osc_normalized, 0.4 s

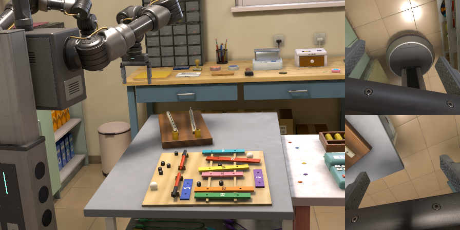R 505 -215 980, 0 0 -100, 0 100 0, 110. L 540 24 1035, 0 0 -100, -34 -94 0, 110. Base. Camera -1443 -1120 1413, 90 35 -27, 34 -94 -7

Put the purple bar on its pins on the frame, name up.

[0.000, 0.000, 0.000, 0.000, 0.000, 0.000, -1.00, 0.000, 0.000, 0.000, 0.000, 0.000, 0.000, -1.00, 0.544, -0.024, -0.146]
